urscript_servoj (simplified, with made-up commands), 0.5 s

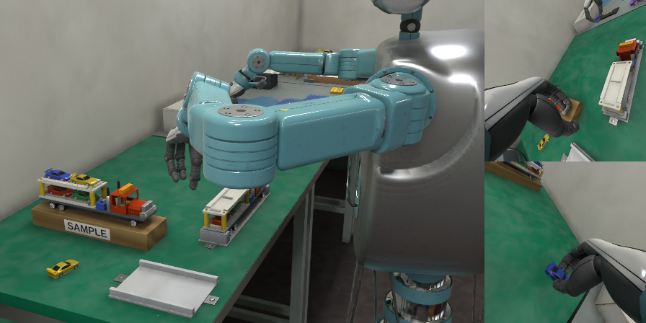R joints 76 55 -65 80 79 -56 -6, 618 -341 108, 1 -1 -100, 90 44 0, 22, tips 16 28 124, 23 65 125, 6 64 125. L joints 103 64 -93 127 70 -57 37, 471 196 169, 0 0 -100, -85 53 0, 36, tips 15 -21 124, 24 -72 126, 7 -72 125. Torso joints 264. Base. Camera 7 1089 589, 33 -87 -36, -93 -36 1
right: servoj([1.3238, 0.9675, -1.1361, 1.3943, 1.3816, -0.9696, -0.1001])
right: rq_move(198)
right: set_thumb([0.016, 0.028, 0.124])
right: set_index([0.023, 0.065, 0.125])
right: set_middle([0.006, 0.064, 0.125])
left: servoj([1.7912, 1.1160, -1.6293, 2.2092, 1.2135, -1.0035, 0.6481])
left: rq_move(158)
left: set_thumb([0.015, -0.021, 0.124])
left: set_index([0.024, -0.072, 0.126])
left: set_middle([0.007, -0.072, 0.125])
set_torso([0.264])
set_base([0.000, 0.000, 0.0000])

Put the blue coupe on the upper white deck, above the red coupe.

right: servoj([1.3664, 0.8826, -1.2257, 1.8735, 0.9791, -1.1687, 0.6824])
right: rq_move(237)
right: set_thumb([0.017, 0.040, 0.121])
right: set_index([0.023, 0.060, 0.124])
right: set_middle([0.006, 0.058, 0.123])
left: servoj([1.8286, 1.2524, -1.6723, 2.1840, 1.2976, -0.9578, 0.5039])
left: rq_move(159)
left: set_index([0.024, -0.072, 0.125])
set_base([0.000, 0.000, -0.0001])
